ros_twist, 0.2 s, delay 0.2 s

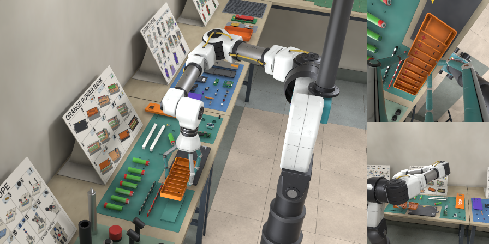R 376 -30 52, 0 1 -100, -100 0 0, 70, tips 0 -66 198, 24 18 198, -20 18 197. Base. Camera 65 1356 1227, 20 -81 -55, -96 -27 6

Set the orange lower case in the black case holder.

twist: {linear: {x: 0.013, y: -0.230, z: -0.002}, angular: {x: 0.00, y: 0.00, z: 0.00}}
gripper: {position: 0.055}
thumb: {thumb_x: 0.000, thumb_y: 0.000, thumb_z: 0.000}
index: {index_x: 0.000, index_y: 0.000, index_z: 0.000}
middle: {middle_x: 0.000, middle_y: 0.000, middle_z: 0.000}
cmd_vel: {linear: {x: 0.000, y: 0.000}, angular: {z: 0.00}}
